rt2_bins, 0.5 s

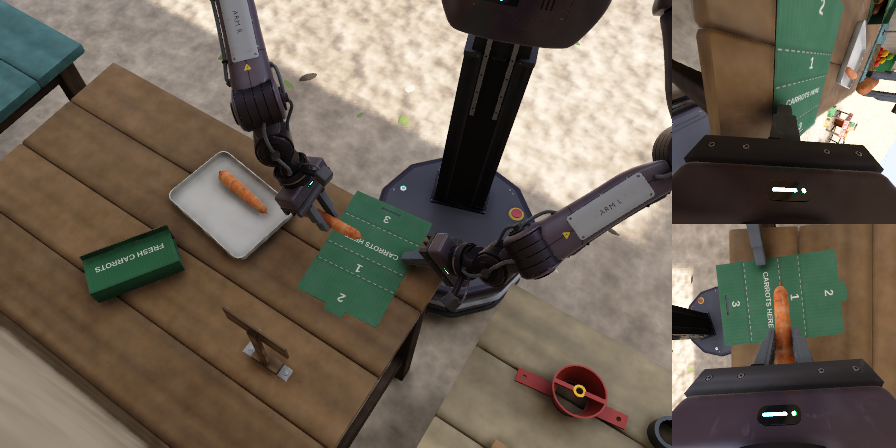R 453 -256 92, 11 46 -88, 97 -24 0, 23. L 455 -86 16, -16 -76 -64, -14 -62 77, 0. Base. Camera 984 -42 1082, -46 -17 -87, -29 96 -3

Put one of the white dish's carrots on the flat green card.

0 127 184 111 128 129 133 208 128 128 128 128 128 128 255 128 128 128
